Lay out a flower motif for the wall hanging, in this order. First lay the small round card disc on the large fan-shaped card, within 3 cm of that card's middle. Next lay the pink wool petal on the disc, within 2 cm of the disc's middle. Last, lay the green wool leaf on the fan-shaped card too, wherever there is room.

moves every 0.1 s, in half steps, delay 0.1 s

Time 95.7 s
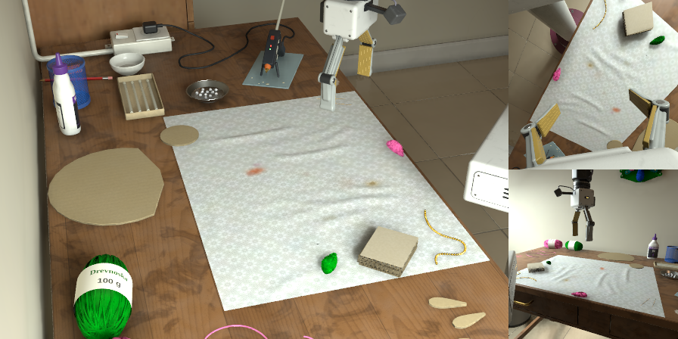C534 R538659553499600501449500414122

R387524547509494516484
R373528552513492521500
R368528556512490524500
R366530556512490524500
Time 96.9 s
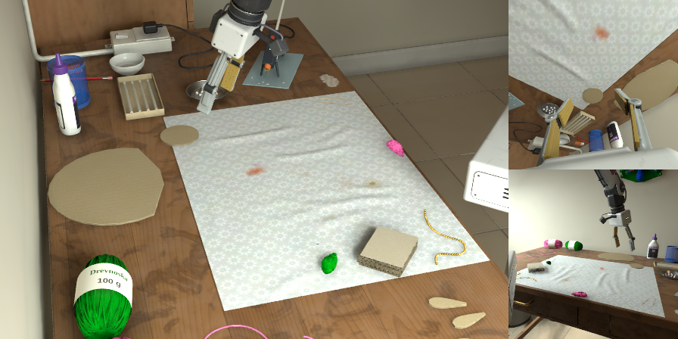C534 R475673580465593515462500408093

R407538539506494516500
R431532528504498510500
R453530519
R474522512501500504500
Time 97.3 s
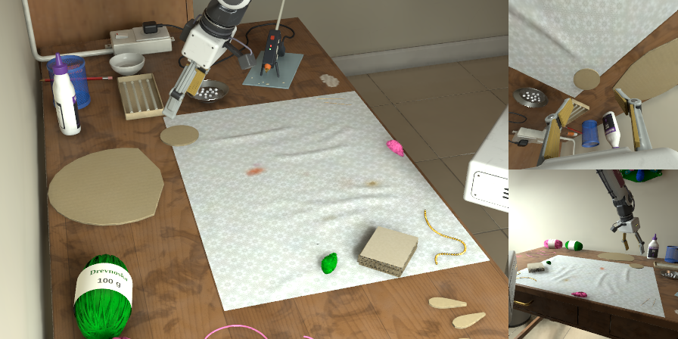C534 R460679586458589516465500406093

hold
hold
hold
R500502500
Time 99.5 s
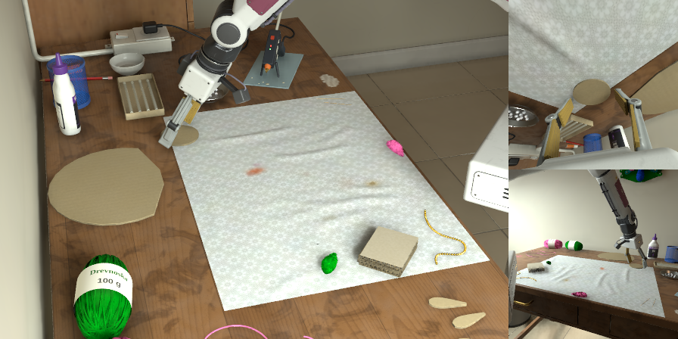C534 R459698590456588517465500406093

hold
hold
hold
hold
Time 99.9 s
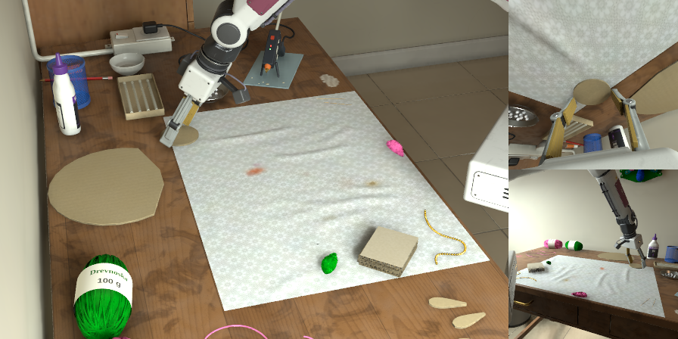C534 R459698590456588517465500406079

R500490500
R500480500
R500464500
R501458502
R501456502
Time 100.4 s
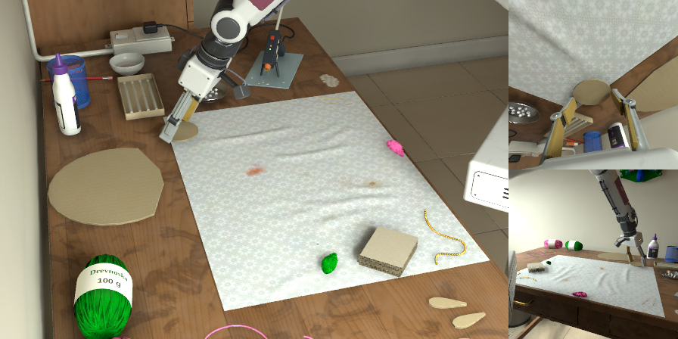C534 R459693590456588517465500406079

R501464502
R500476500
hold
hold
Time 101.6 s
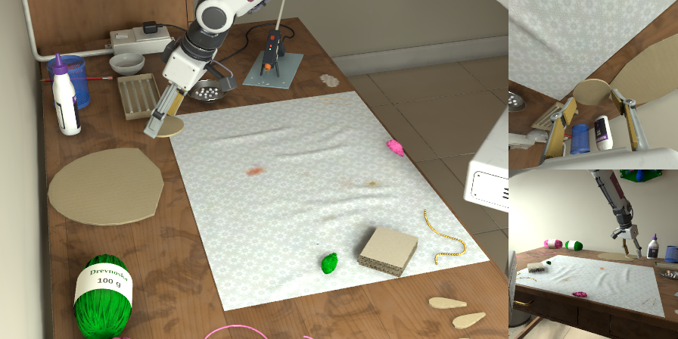C534 R450686577455588515469500405079

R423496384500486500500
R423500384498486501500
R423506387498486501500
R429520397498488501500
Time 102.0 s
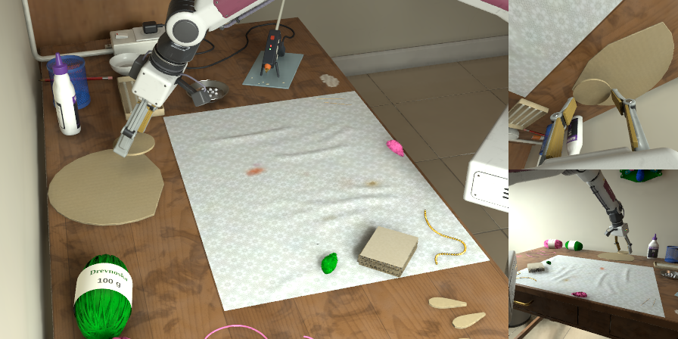C534 R437686558455588511477500403077

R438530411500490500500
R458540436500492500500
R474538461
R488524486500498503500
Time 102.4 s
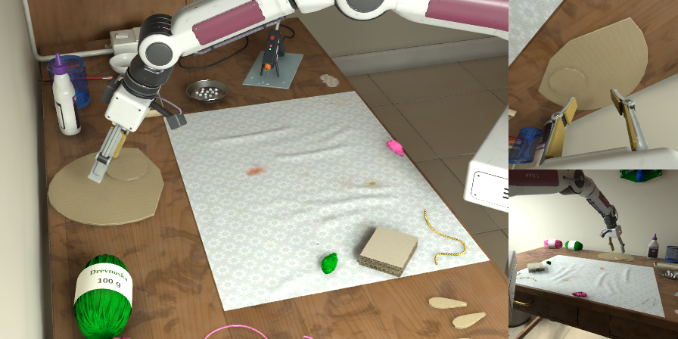C534 R429691546455589509481501402077

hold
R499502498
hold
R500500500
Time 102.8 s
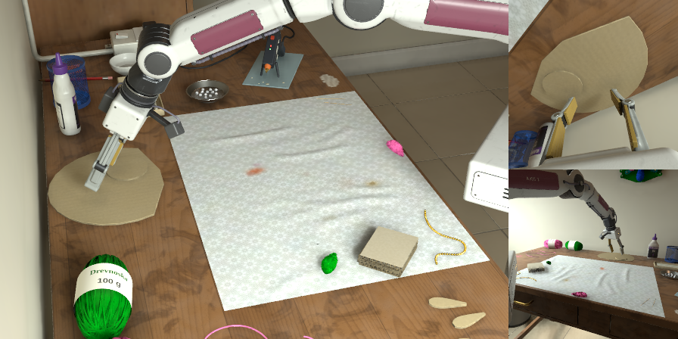C534 R428693545454588509482500402077

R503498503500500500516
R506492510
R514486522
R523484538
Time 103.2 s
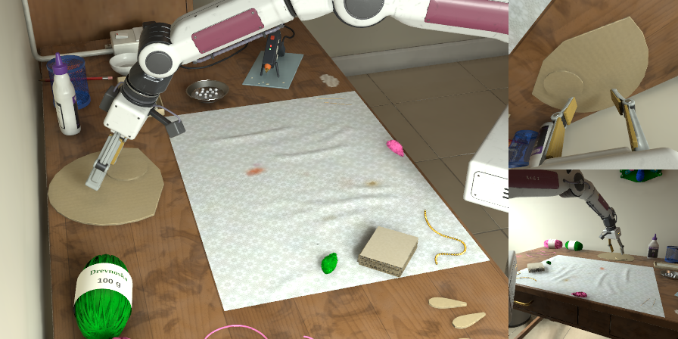C534 R429692546454588509482500402093

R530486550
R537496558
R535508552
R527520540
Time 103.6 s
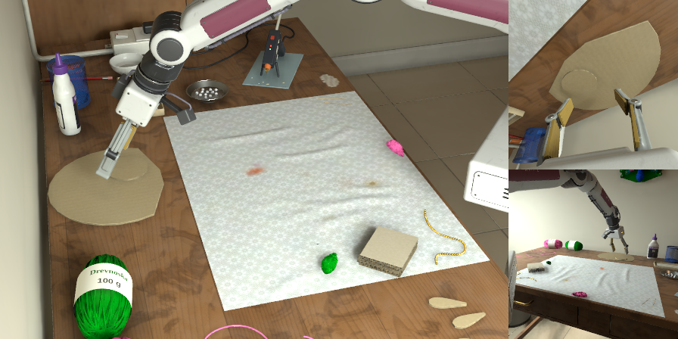C534 R434691555453588509482500402092

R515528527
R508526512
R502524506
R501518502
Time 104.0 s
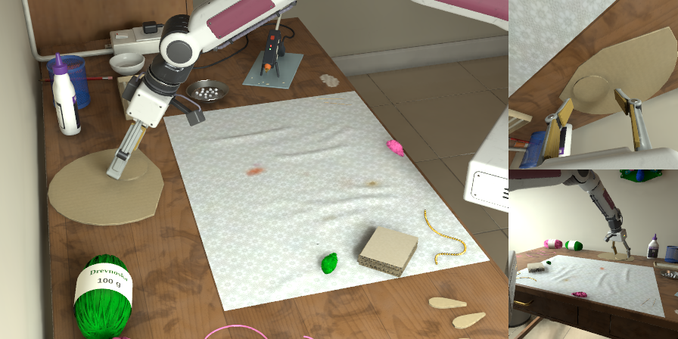C534 R436695558454588509482500402093

R500514500
hold
hold
hold
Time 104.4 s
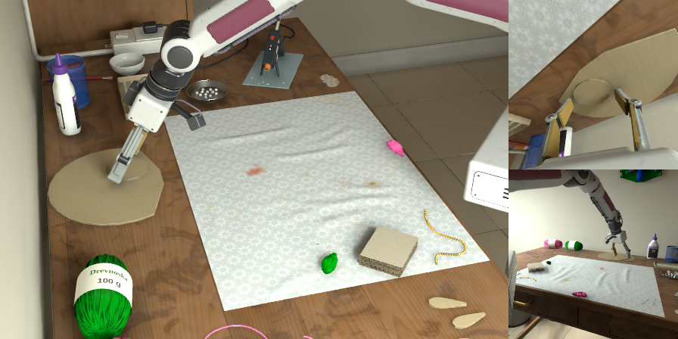C534 R436697558454588509482500402093

hold
R497502500500500500484
hold
hold
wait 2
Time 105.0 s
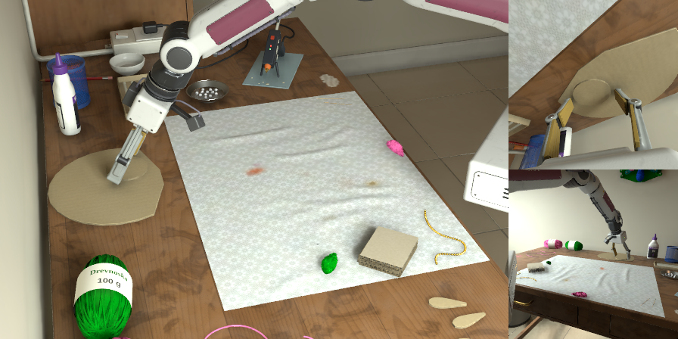C534 R436697558454588509482500402085

hold
R500498500
R500488500
R500478500
R500470500
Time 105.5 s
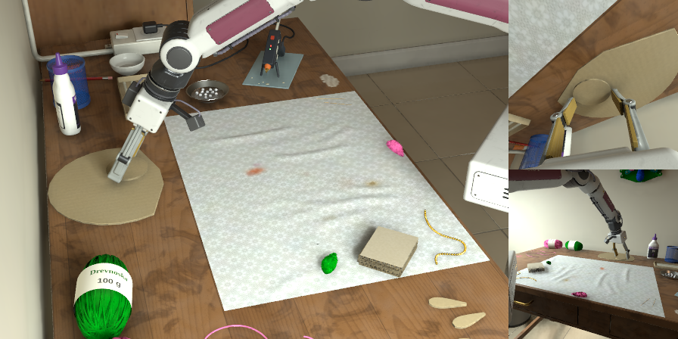C534 R436696558454588509482500402079

R500470500
R500478500
hold
R500496500
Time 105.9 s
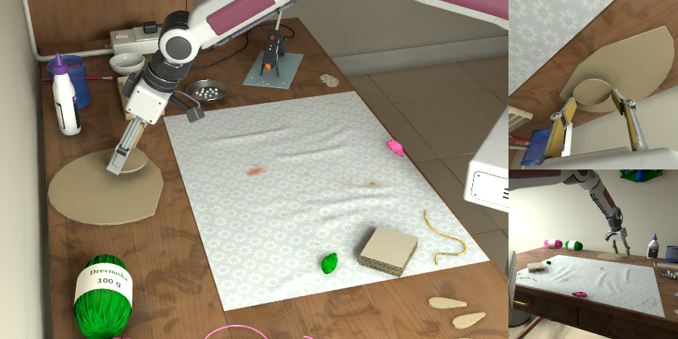C534 R436692558454588509482500402079

hold
hold
R492500488
R483500475
R468500454
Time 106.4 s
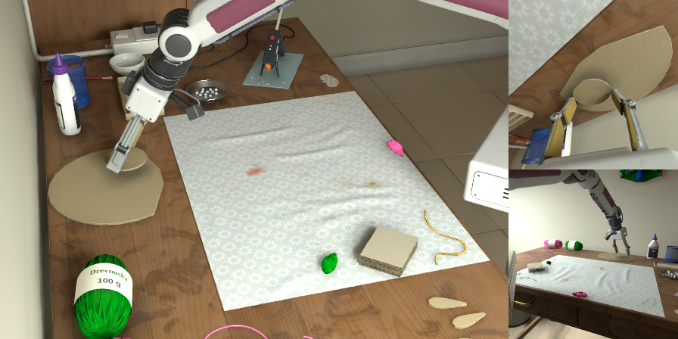C534 R436691557454588509482500402079

R459502443
R460510442
R468518454
R478524469
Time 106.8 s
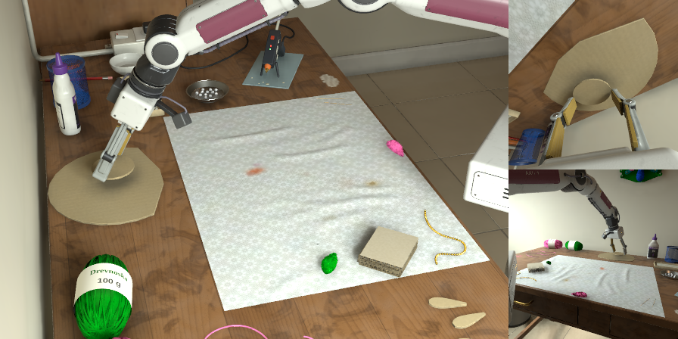C534 R430692549454588509481500402079

R487526482
R495522494
R497518497
hold
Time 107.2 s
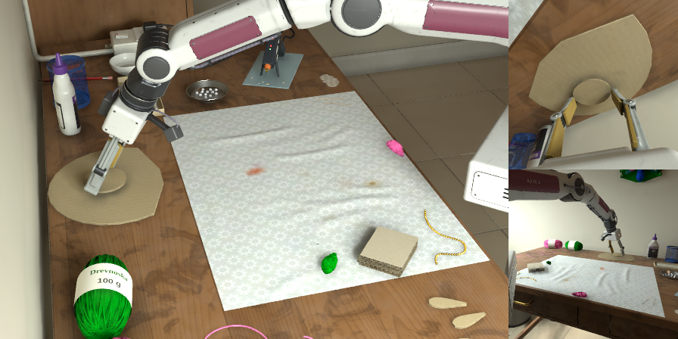C534 R428696546454588509481500402079

hold
hold
R500502500499500498514
hold
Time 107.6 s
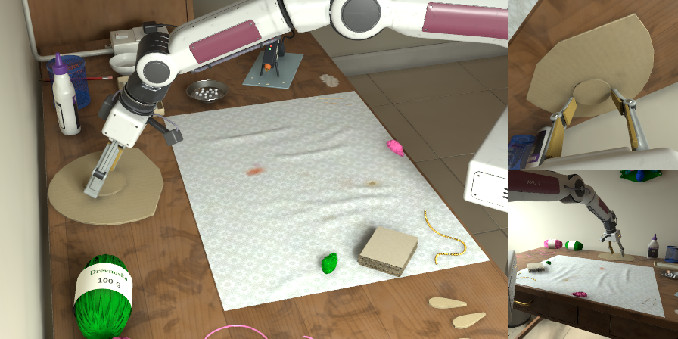C534 R427697545454588509482500402079

hold
hold
hold
hold
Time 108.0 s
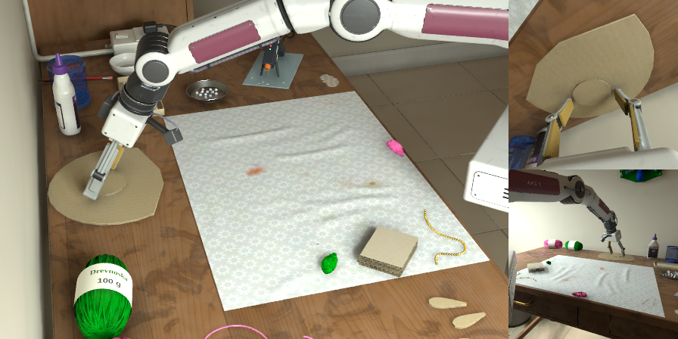C534 R427697546454589508482500402093

R500496500
R500482500
R504464502
R518444506
R538434510499504498500
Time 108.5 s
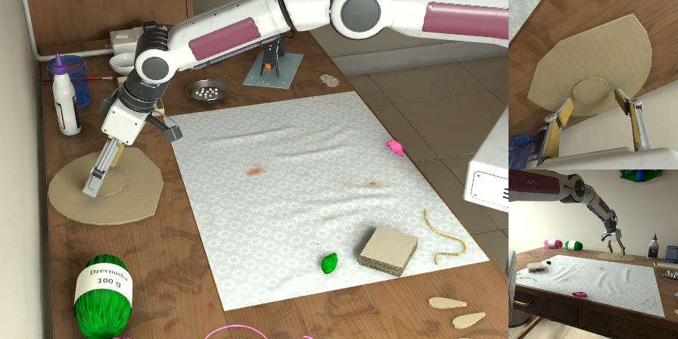C534 R428694546454588508482500402093

R566440515499508496500
R588454519498512491500
R610472523498518486490
R626484529496524480500
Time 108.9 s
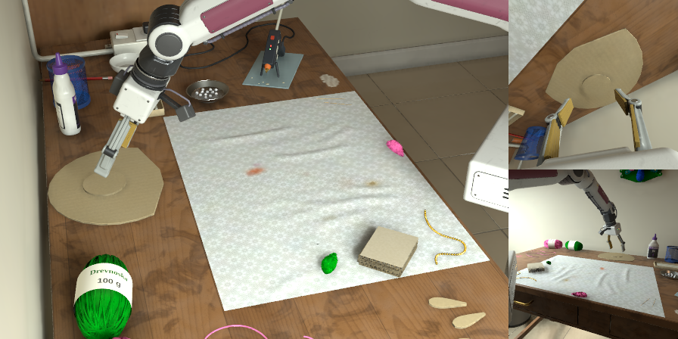C534 R438685548456589510477499403093

R637494530493530477479
R642500533492534475500
R644502532491534474480
R645502530489534475500
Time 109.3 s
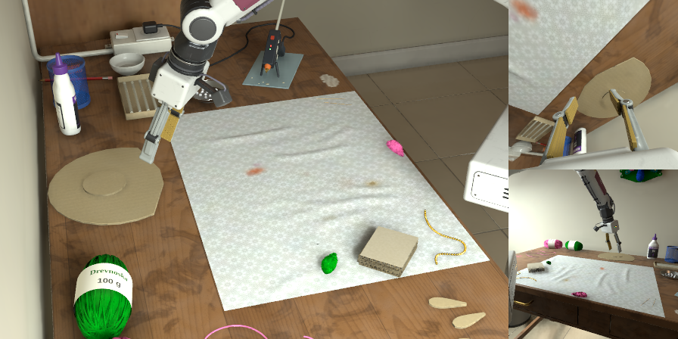C534 R460683553468594512461499408068

R645502530488534474491
R645502530486536475500
R644502532486534475490
R645500530485534476500
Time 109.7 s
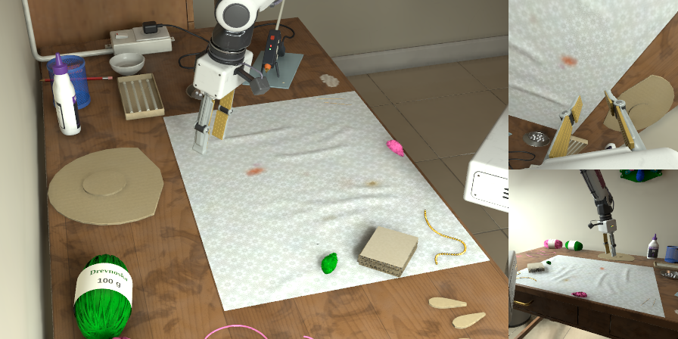C534 R484683558483598510444499417048

R644500532483534478500
R644500529482536479500
R642500530483534480500
R644500529481534482500
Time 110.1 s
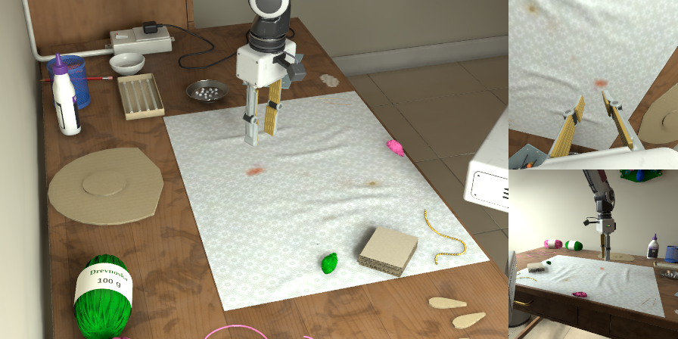C534 R508683563496600503429499429042

R642500530481534482500
R641502528479534481500
R641504528478534484500
R641506528478534484500
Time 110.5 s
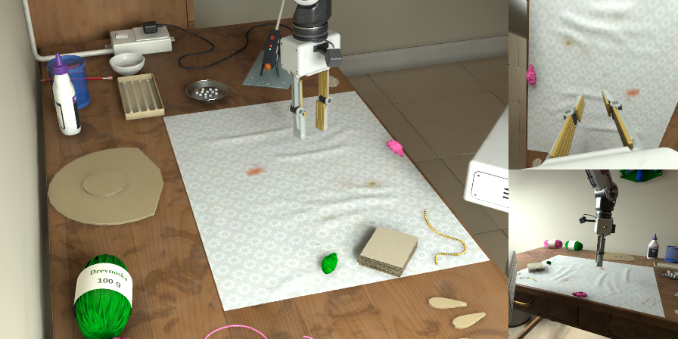C534 R531683567505600492417499444042

R640510527480532486500
R636516528482528489500
R622520524485520492500
R602522520490514495500
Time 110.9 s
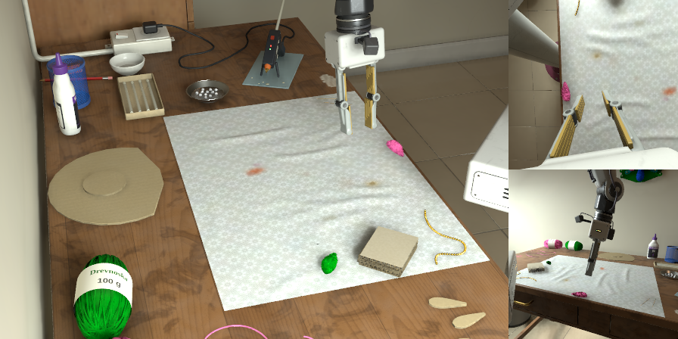C534 R554685572508597479408499460042

R576520514
R555516511
R535512507
R520506504
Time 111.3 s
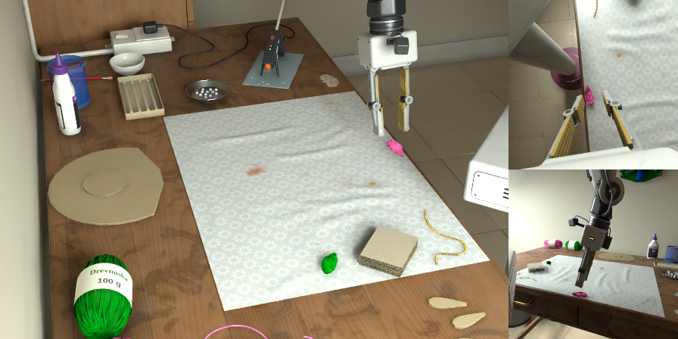C534 R567688574509596475406499465042

hold
hold
hold
hold
